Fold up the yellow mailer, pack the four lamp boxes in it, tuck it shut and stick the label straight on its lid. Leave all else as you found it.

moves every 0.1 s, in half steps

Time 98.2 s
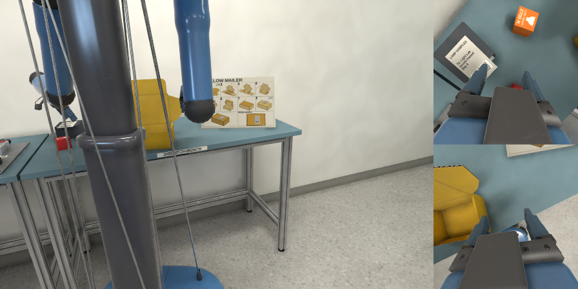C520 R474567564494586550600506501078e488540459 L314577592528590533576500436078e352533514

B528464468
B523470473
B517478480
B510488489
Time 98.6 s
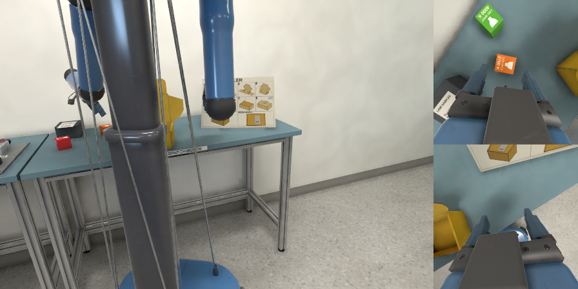C520 R496567569497586550600507493078e502540463 L339577610530590531571500430078e371533530

hold
hold
hold
hold
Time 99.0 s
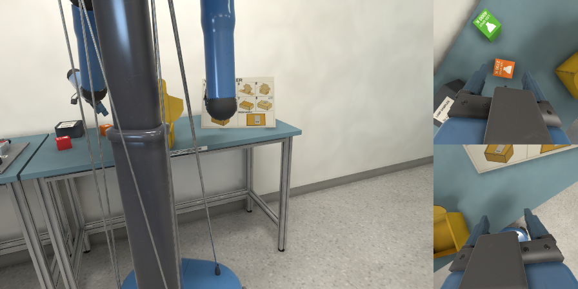C520 R498566569498586550599506492078e503540464 L342577612530590530570500429078e372533531

hold
hold
L510516510499502502500
L512534517
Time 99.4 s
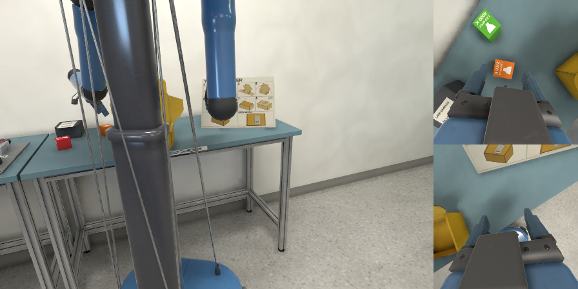C520 R499567569498586550599507492078e503540464 L343578613530591530570500429078e372533531

L509544512
L500544503
L500526497
L501506498
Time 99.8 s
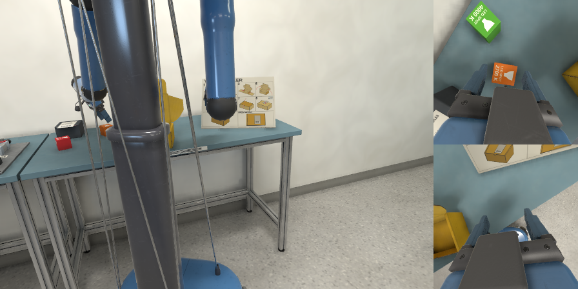C520 R498566569498586550599506492078e503540464 L343587614530591530570500428078e373533532

hold
hold
L500500500
hold
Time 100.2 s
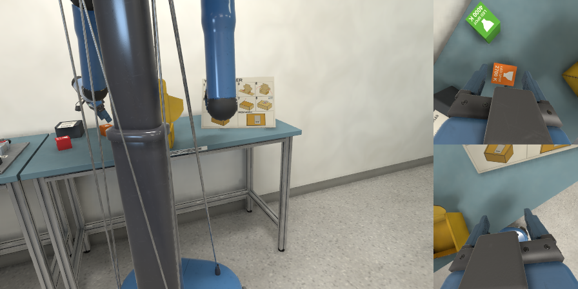C520 R498566569498586550599507492078e503540464 L344587614530591530570500428078e373533532

L500510500
L500528500500502500500
L500542500
L500548500
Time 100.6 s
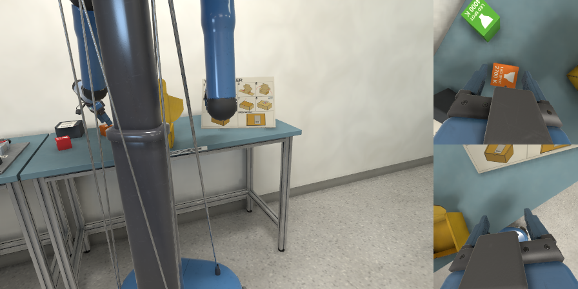C520 R498566569498586550599506492078e503540464 L344591614530591530569500428078e372532532

L500548500
L498542499
L498528499
hold
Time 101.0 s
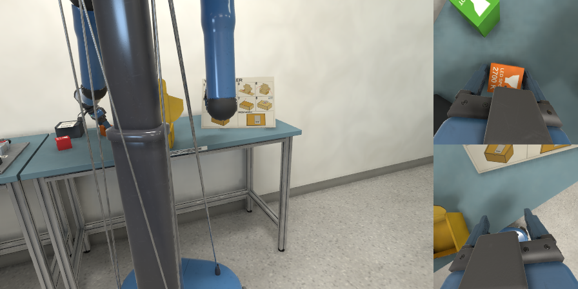C520 R498566569498586550599506492078e503540464 L344602614531591529569500428078e372532533

hold
hold
hold
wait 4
L501498498500500500460
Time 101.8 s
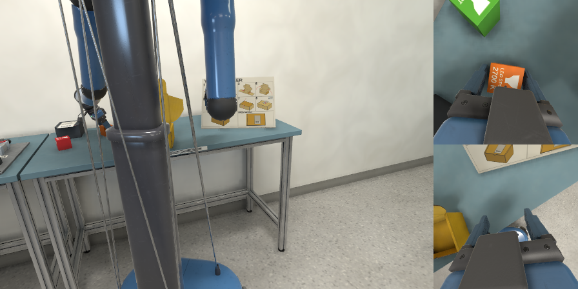C520 R498566569498586550599506492078e503540464 L344602614530591530569500428078e372532533

L501498498500500500460
L500500500500500500460
hold
hold
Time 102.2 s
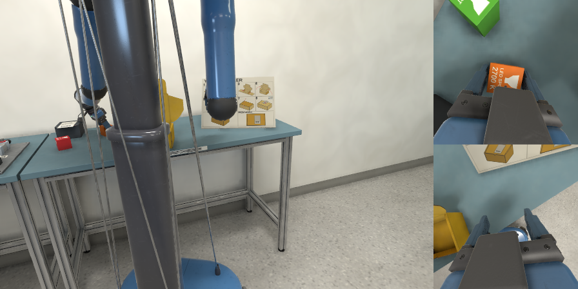C520 R498566569498586550599506492078e503540464 L344602614530591530569500428066e372532533

L500498500500500500460
L500500500500500500490
L500500500500500500490
L500486500500500500490
L500462500
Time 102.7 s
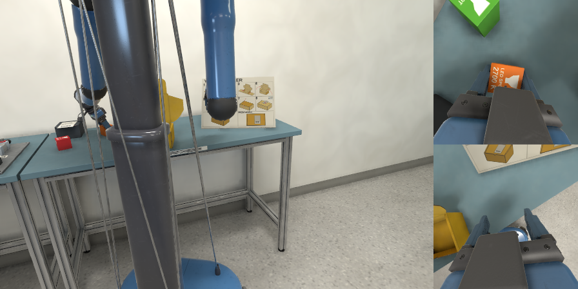C520 R498566569498586550599506492078e503540464 L344601614531591529569500428062e372532533

L501434496499498502500
L501412486499492502500
L502414461496476502500
L503434428495454503500
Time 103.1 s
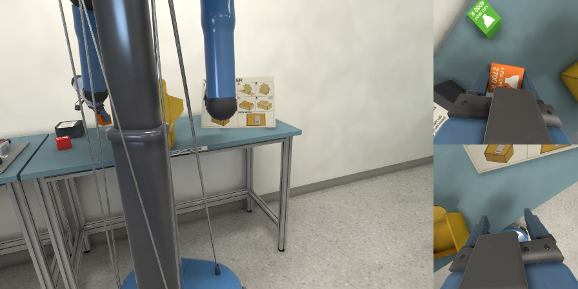C520 R498566569498586550599506492078e503540464 L344584610526592531576501435062e376535528

L507452401497442508500
L511460386498442509500
L523466380491452518500
L537472382475466531500
